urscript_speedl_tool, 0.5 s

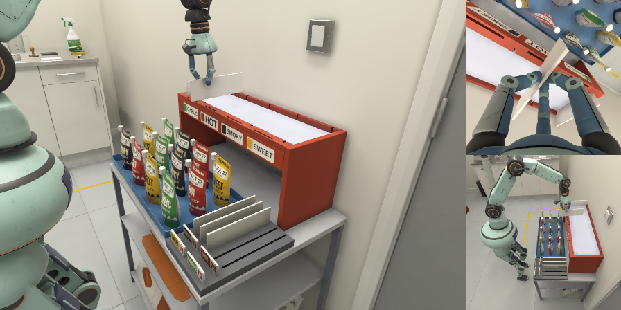R -85 208 985, 10 100 2, -58 4 82, 0, tips 0 -11 147, 5 4 145, -5 4 146. Base. Camera 571, 1 44 90, 100 -2 0

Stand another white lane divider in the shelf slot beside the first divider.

speedl(in_tool([-0.136, 0.118, 0.039, 0.01, -0.03, 0.00]), a=5)
rq_move(228)
set_thumb([0.000, 0.000, 0.000])
set_index([0.000, 0.000, 0.000])
set_middle([0.000, 0.000, 0.000])
set_base([0.000, 0.000, 0.000])
